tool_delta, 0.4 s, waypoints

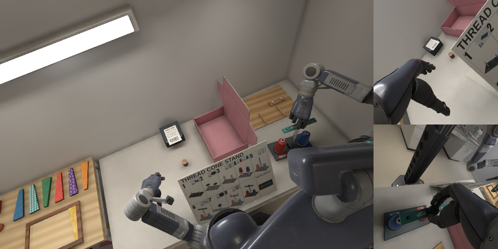R 363 911 563, 1 100 0, -41 0 -91, 22, tips 15 28 125, 24 64 125, 7 66 126, -10 40 66, -22 39 59. L -280 933 294, 0 100 0, -1 0 -100, 96, tips 15 12 123, 21 -106 124, 4 -106 125, -13 -107 122, -28 -104 102. Base. Camera 1151, -15 82 55, 98 18 0

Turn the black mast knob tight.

R501500501500500525483t501515496i499495498m499493498r500500497l501501498 L500500500 B500500500
